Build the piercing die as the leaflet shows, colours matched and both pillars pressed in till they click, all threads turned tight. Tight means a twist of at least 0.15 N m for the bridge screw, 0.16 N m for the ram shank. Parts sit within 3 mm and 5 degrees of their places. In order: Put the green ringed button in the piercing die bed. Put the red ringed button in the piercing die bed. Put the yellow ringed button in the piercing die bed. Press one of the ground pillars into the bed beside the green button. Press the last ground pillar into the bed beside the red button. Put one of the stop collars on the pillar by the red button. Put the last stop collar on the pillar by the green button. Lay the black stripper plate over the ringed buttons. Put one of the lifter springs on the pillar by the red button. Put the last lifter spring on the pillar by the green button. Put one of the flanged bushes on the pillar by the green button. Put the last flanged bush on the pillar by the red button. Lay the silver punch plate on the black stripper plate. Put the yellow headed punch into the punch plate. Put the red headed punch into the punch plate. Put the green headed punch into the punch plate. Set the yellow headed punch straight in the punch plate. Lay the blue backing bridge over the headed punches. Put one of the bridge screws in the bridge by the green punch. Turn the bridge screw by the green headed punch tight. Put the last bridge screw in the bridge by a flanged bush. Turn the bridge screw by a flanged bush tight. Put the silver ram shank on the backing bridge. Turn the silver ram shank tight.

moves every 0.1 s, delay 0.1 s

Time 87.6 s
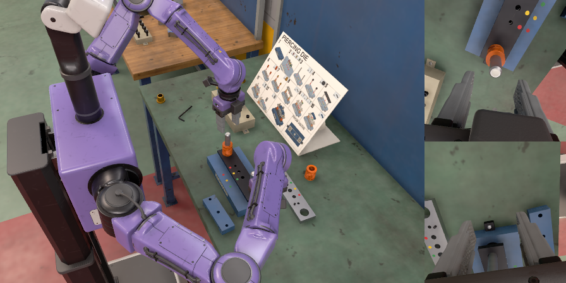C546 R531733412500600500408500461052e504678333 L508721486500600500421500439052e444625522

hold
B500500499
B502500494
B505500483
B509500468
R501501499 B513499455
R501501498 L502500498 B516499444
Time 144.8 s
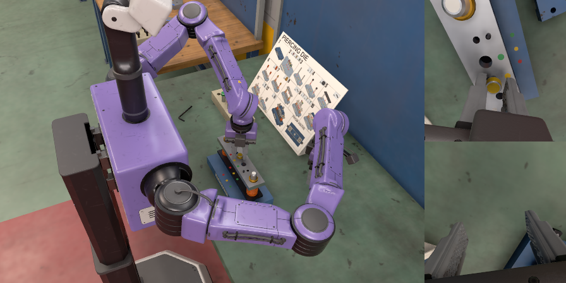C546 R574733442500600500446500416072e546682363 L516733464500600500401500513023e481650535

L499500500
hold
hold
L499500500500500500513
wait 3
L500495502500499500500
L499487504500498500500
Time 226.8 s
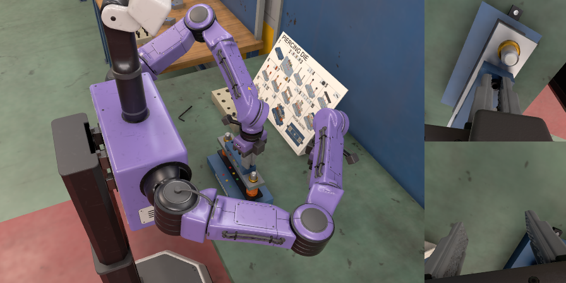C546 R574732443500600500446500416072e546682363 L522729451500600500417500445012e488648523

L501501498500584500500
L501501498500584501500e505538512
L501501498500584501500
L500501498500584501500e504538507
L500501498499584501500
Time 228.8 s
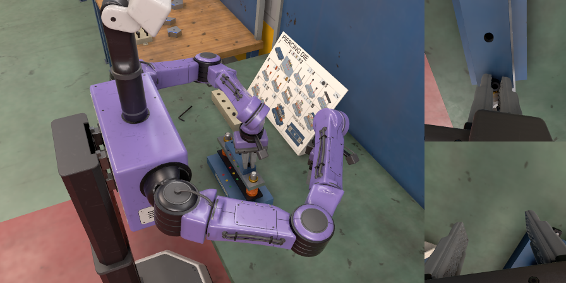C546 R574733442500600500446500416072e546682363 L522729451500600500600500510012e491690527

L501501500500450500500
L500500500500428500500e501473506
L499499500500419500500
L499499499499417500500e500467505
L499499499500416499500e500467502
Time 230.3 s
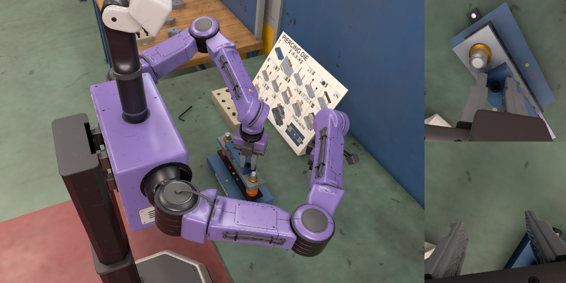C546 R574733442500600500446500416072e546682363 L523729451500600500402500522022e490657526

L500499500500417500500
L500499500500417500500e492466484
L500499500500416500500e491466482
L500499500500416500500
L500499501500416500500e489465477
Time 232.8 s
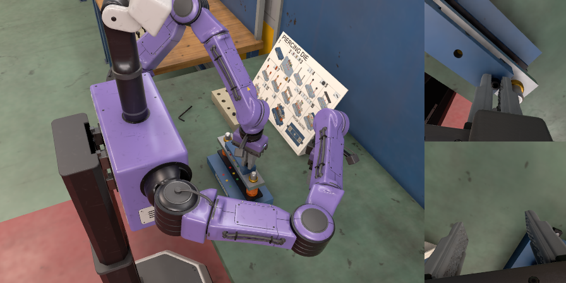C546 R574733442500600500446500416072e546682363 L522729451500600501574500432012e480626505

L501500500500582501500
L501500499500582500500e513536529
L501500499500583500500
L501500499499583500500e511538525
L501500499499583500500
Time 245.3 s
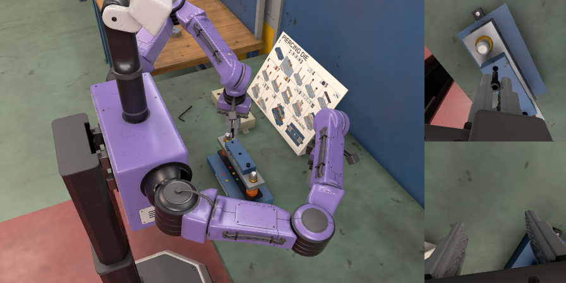C546 R574733442500600500446500416072e546682363 L511718478500600500595500470012e465644545

hold
L500505499
L500510498
L500514498
L500514498
L500513499
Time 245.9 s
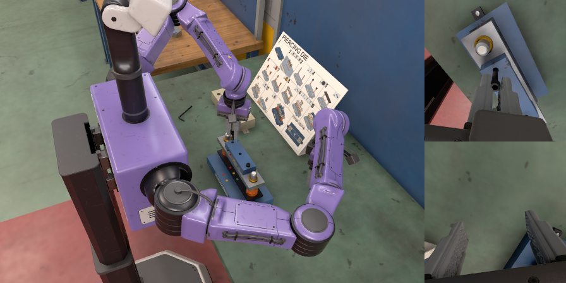C546 R574733442500600500446500416072e546682363 L511721477500600500595500470012e466644545

L500511500
hold
L500504500
hold
hold
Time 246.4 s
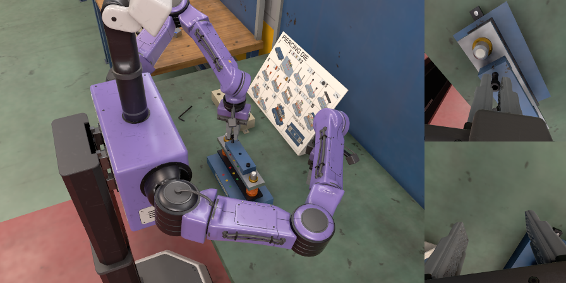C546 R574733442500600500446500416072e546682363 L511724477500600500595500470012e467646544

hold
L500504500e502505502
L500509500
L500513500
L500515500500503500500
L499511500500523499500e503514504
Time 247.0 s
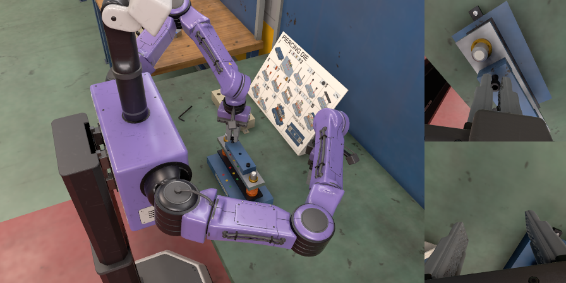C546 R574733442500600500446500416072e546682363 L511727477500600500595500470012e468647545

L499506500500546499500e502520507
L499502500500565500500e502525509
L500502500500575500500
L500502500500578501500e502527509
L500502500500580500500
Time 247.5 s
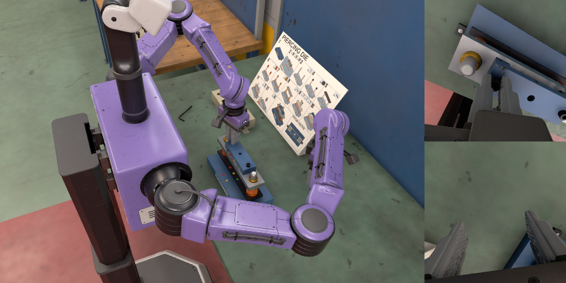C546 R574733442500600500446500416072e546682363 L511728477500600500558500418012e469654547

L500502500500580500500e501528508
L500502500500580500500
L500502500500580500500e502527504
L500502500500580500500e502527503
L500502500501580500500
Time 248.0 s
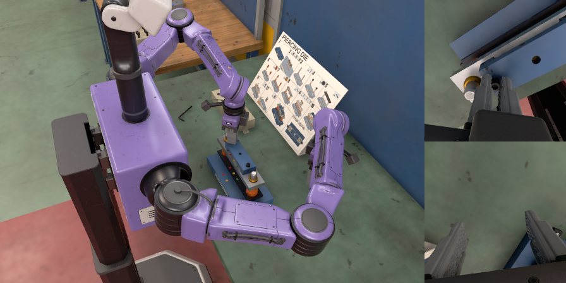C546 R574733442500600500446500416072e546682363 L511728477501600500458500409012e469663549

L500502500501580500500e502526502
L500502500501580500500
L500502500500580500500e501527501
L500502500500580500500e501527499
L500502500500580500500
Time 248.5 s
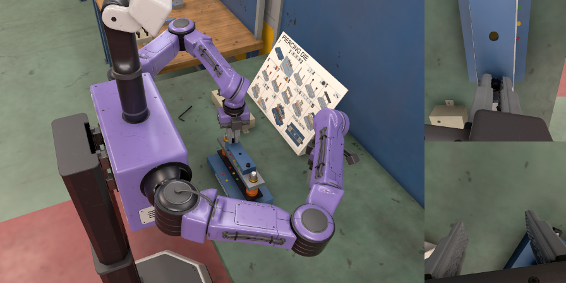C546 R574733442500600500446500416072e546682363 L511728477500600500400500492012e470672550

L500502499500580500500e502528497
L500502499500580500500
L500502499501580500500e502529496
L500502499500580500500
L500502499500580500500e500528496
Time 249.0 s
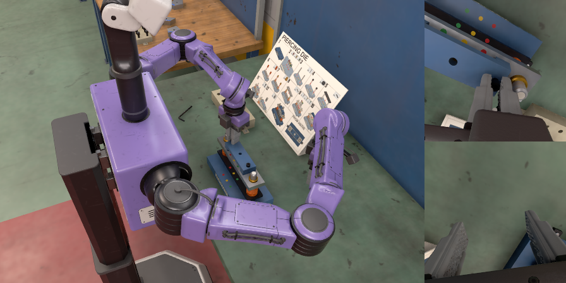C546 R574733442500600500446500416072e546682363 L511728477500600500443500582012e470682550

L500502499500580500500e500528495
L500502499500580500500
L500502499500580500500e500529492
L500502499500579500500
L500502499500579500500e500530489
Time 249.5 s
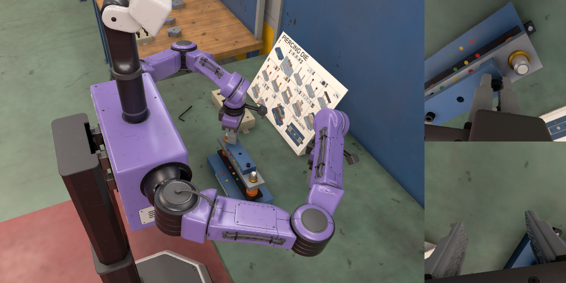C546 R574733442500600500446500416072e546682363 L511729477500600500543500590012e470691548

L500502499500580500500e500522492
L500502499500580500500
L500502500500580500500
L500502500500576500500e499524489
L500502500500557500500
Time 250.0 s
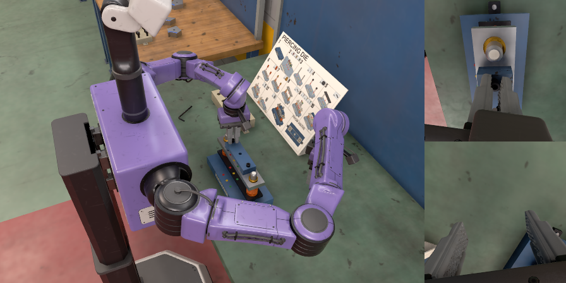C546 R574733442500600500446500416072e546682363 L511729477500600500600500508012e470700546

L500502500500534500500
hold
hold
hold
hold
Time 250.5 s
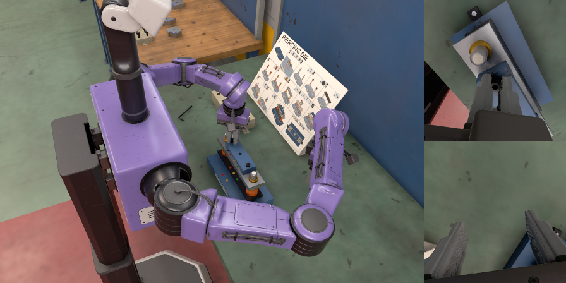C546 R574733442500600500446500416072e546682363 L511729477500600500595500469012e470704543

L500501500500476500510
L500501500500451500500e500485507
L500500500500430500500
L500500500500421500500e501474510
L500500500500419499500
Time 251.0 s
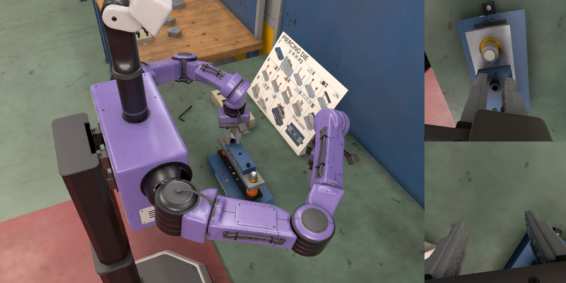C546 R575733442500600500446500416072e546682363 L511729477500600500599500516022e470701545

L500500500500417499500e501473508
L500499500500417499500
L500499500499417500500e500474506
L500499500499417500500
L500500500499417500500e500474504
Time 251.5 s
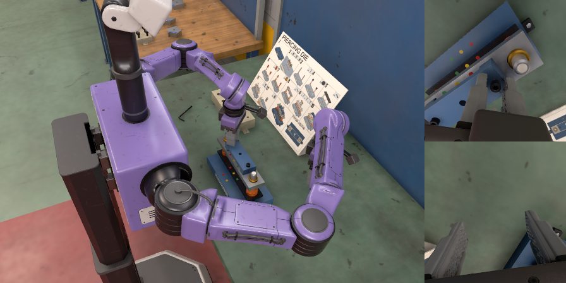C546 R574733442500600500446500416072e546682363 L511729477500600500521500598022e470688549

L500500500500417500500
L500500500500418500500e500474503
L500500500500418500500
L500500500500418500500e499477502
L500500500500417500500
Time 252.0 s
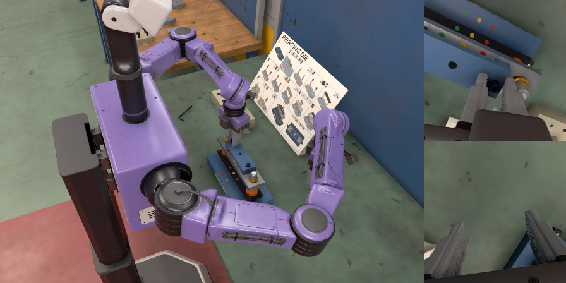C546 R574733442500600500446500416072e546682363 L511729477500600500430500572022e471680550

L500499500500417500500e499478501
L500499501500417500500
L500500500500417500500e498476500
L500500500500417500500e498476499
L499500500500417500500
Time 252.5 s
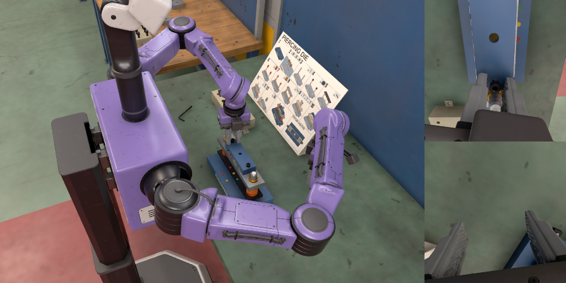C546 R574733442500600500446500416072e546682363 L511729477500600500405500470022e470670550

L500499500500417500500e498476497
L500500500500417500500
L500500500500417500500e498477496
L500500500500418500500
L500500500500418500500e498476494
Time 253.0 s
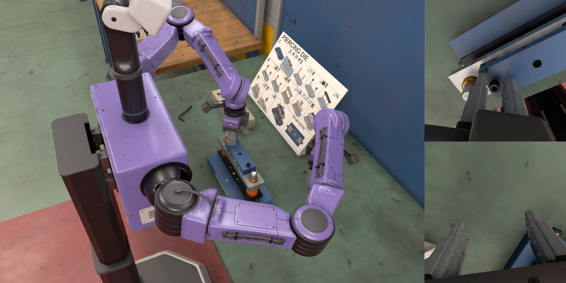C546 R574733442500600500446500416072e546682363 L511729477500600500483500401022e470660549

L500500500500418500500
L499500500500417500500e497474492
L499499500500417499500e497473490
L499499500500417499500
L500499500500421500500e495453476
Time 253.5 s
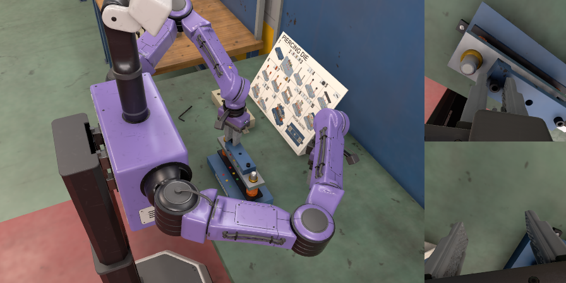C546 R574733442500600500446500416072e546682363 L511729477500600500580500440022e469650545

L500500500500441500500e495456475
L501500500500469500478e496466480
L500500500500510500500e497485491
L500500500500545500500
L500500500500570500500e502518512
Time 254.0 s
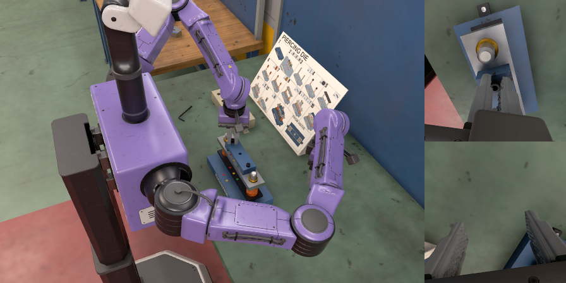C546 R574733442500600500446500416072e546682363 L511729477500600500599500488012e467637538

L500500500500580500500
L500500500500584500500e503532519
L500500500500584500500
L500500500500584500500e502532516
L500500500500584500500
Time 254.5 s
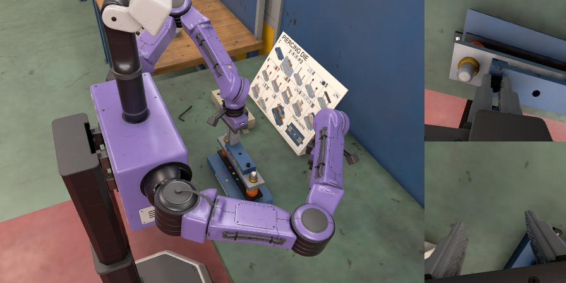C546 R574733442500600500446500416072e546682363 L511729477500600500539500408012e468645543

L501500500500584500500e502531513
L501500500500585500500
L501500500500585500500e503529508
L501500499500585500500e502528508
L500500499500584500500
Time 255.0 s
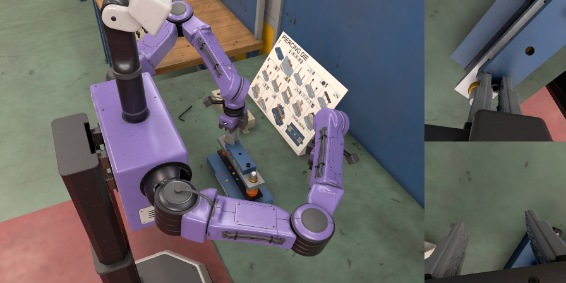C546 R574733442500600500446500416072e546682363 L511729477500600500434500425012e469656548

L500500499500584500500e502528505
L500500499500584500500
L500500499500585500500e502527503
L500500499500585500500e502527502
L500500499500585500500
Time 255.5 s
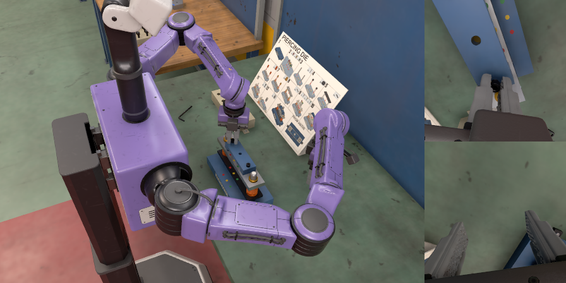C546 R575733443500600500446500416072e546682363 L511729477500600500404500526012e470666550

L500500499500584500500e501528502
L500500499500584500500
L500500499500584500500e500527501
L499500499500585500500
L499500499500585500500e500526499
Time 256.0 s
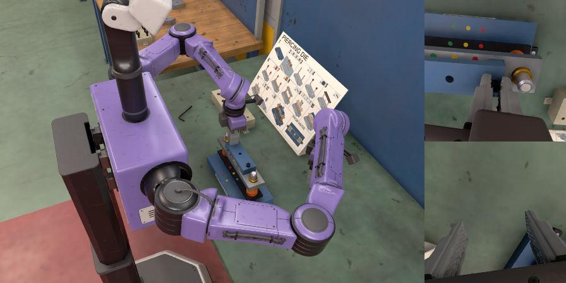C546 R575733442500600500446500416072e546682363 L512729477500600500481500598012e470676550

L499500500500585500500e500529497
L499500500500584500500
L499500500500584500500
L499501500500584500500e500531493
L500501500500584500500e500533492
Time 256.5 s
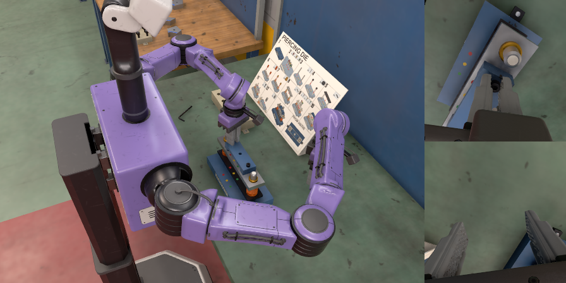C546 R575733442500600500446500416072e546682363 L511729477500600500580500560012e470686550

L500501500500578500500
L500501500500571500500e499534490
L500501500500559500500e498544484
L500501500500540500500
Le498527489
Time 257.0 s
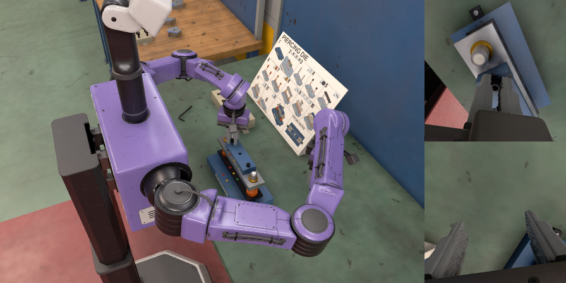C546 R575733442500600500446500416072e546682363 L511729477500600500593500463012e470702545

hold
hold
hold
hold
L500500500500475500510
L500500500500450500500e501484507
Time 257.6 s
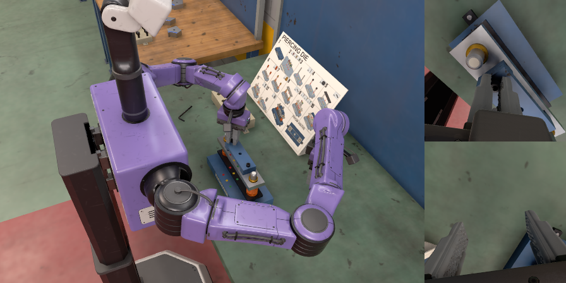C546 R574733442500600500446500416072e546682363 L511729477500600500590500457012e470705543

L500500500500428500500
L500500500500420499500e500474511
L500499500500417499500
L500499500500416499500e500472510
L500499500499416500500
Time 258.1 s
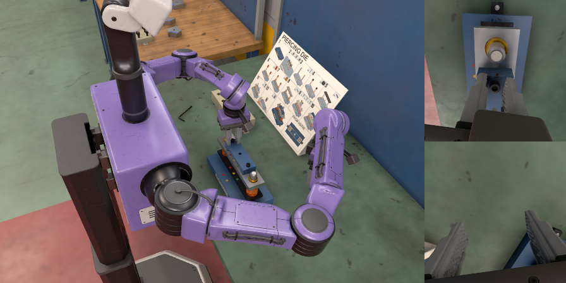C546 R574733442500600500446500416072e546682363 L511730477500600500594500535022e470697547

L500500500499416500500e500475506
L500500500499416500500
L500500500500416500500e500474505
L500499500500416500500
L500499500500416500500e501474502
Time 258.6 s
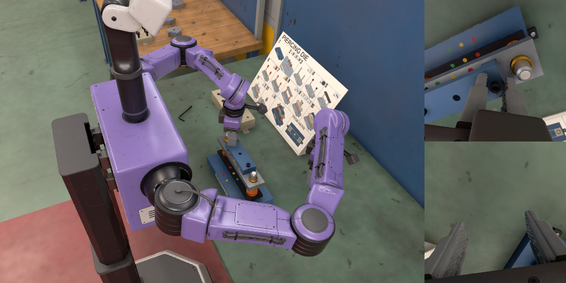C546 R575733442500600500446500416072e546682363 L511730477500600500509500600022e470686549

L500499500500415500500
L500499500500415500500e500476501
L500499500500415500500
L500499500500416500500e500476499
L500500500500416500500
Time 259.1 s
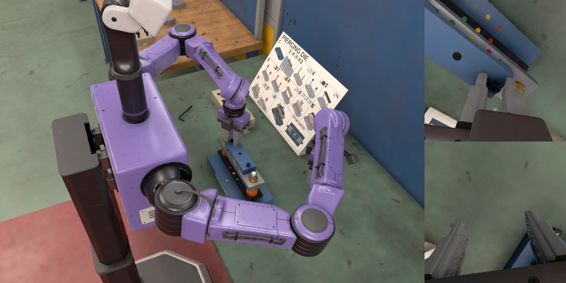C546 R574733442500600500446500416072e546682363 L511729477500600500414500552022e470676550

L500500500500416500500e499477499
L500499500500416500500
L500499500500416500500e498477499
L500499501500416500500
L500500500500416500500e498477497
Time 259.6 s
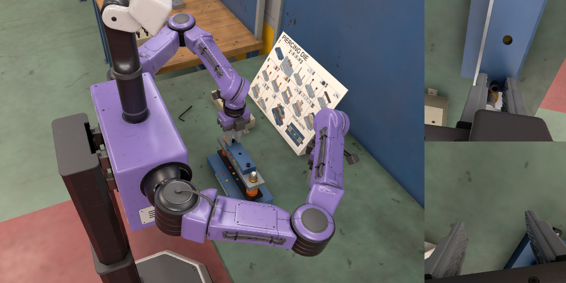C546 R575733442500600500446500416072e546682363 L511729477500600500416500446022e470666550

L500500500500416500500
L500500500500416500500e498475494
L500499500500415499500
L499499500500415499500e497474492
L499499500500415500500
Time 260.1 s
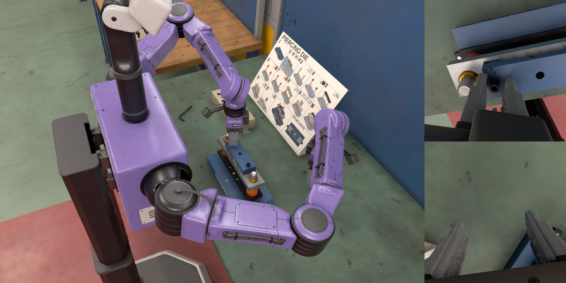C546 R574733442500600500446500416072e546682363 L512729477500600500511500401022e469656547

L499499500499416500500e497474490
L500499500499416500500
L500500500500420500500e496459479
L500500500500441500500
L500499500500469500478e496472483
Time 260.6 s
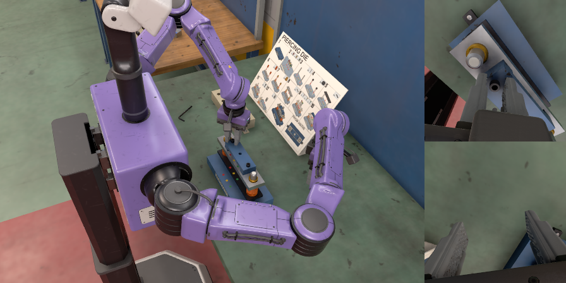C546 R574733442500600500446500416072e546682363 L511729477500600500594500466022e468644543

L500499500500510500500e497487492
L500500500500545500500
L500500501500569500500e502517511
L500500501500580500500
L500500501500583500500e503531518
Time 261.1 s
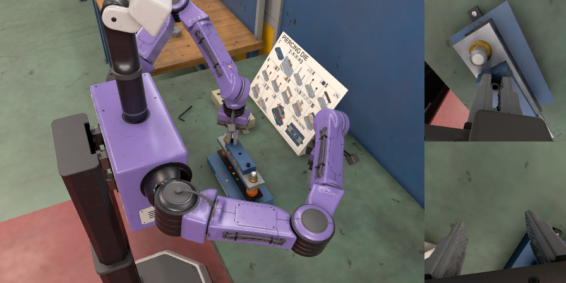C546 R574733442500600500446500416072e546682363 L511729477500600500592500460012e468639540

L500500500500584500500
L501500500500584500500e503532515
L501500500500584500500
L501500500500584500500e503531511
L501500500500584500500
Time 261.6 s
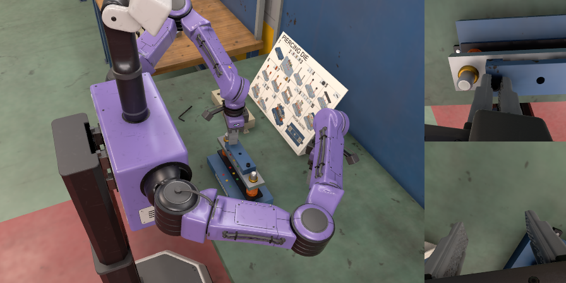C546 R574733443500600500446500416072e546682363 L511729477500600500505500400012e469650546

L501500499500584500500e502529509
L501500499500584500500
L501500499500584500500e501528508
L501500499500584500500
L500500499500585500500e501527505
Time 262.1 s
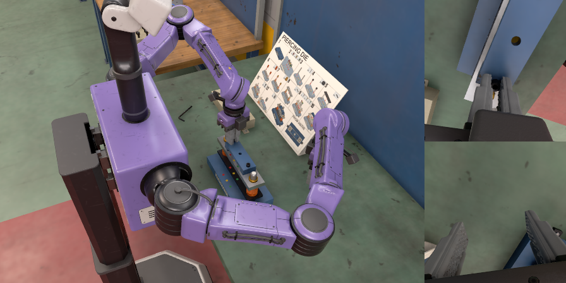C546 R574733443500600500446500416072e546682363 L511729478500600500413500451012e470661549

L500500499500585500500
L500500498500585500500e502528502
L500500498500584500500
L500501499500584500500e501529502
L499501499500584500500
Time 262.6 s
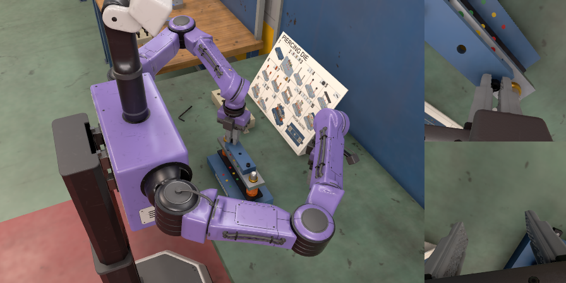C546 R575733443500600500446500416072e546682363 L512729477500600500418500557012e470671550

L499501499500584500500e500528500
L499501499500584500500
L499501499500585501500e500528499
L499501499500585501500
L499501500500585501500e501530495
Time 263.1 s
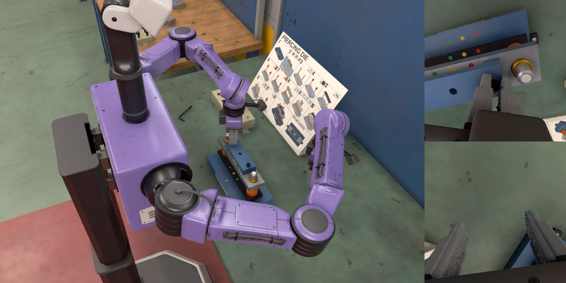C546 R575733442500600500446500416072e546682363 L512729477501600500515500599012e470680550

L499501500500584500500
L499501500500584500500e499533494
L499501500500583500500e499534492
L500501500500579500500
L499501500500575500500e499539487
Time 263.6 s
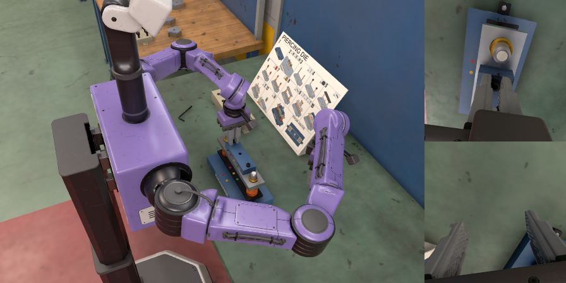C546 R575733442500600500446500416072e546682363 L511729477500600500596500530012e470692548

L500501501500560500500e499543482
L500501501500539500500
hold
hold
hold
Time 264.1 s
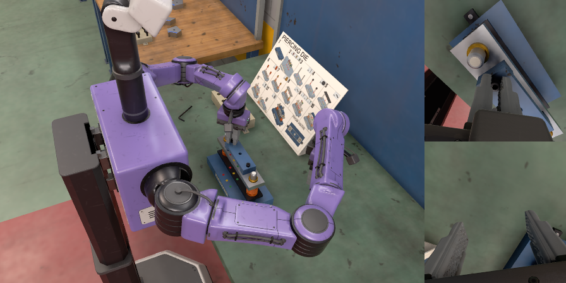C546 R574733442500600500446500416072e546682363 L511729477500600500591500458012e470705544

hold
hold
L501501500500477500510
L501501500500453500500e501485507
L501500500500432500500
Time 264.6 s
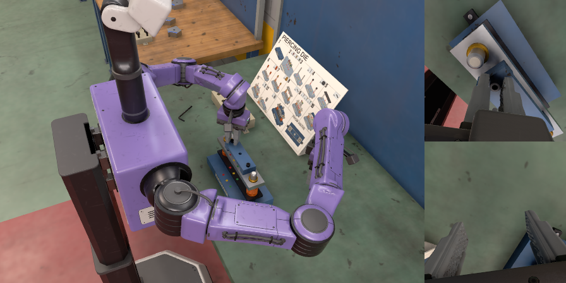C546 R574733442500600500446500416072e546682363 L511730477500600500593500464022e470705544

L500499500500424499500e501475510
L500499500500421499500
L499499500500421499500e500474509
L500499500499421500500
L500499500499421500500e500474507
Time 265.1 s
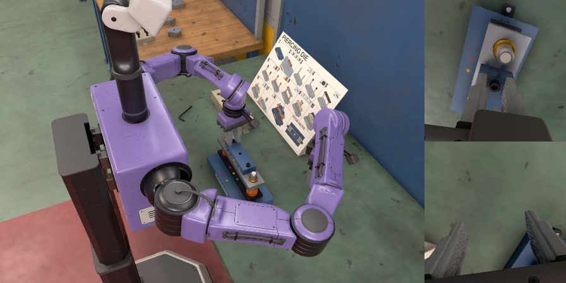C546 R574733442500600500446500416072e546682363 L511730477500600500581499559022e470695547

L500499500499421500500
L500500500500420500500e500476505
L500500500500420500500
L499500500500421500500e500477503
L500499500500421500500
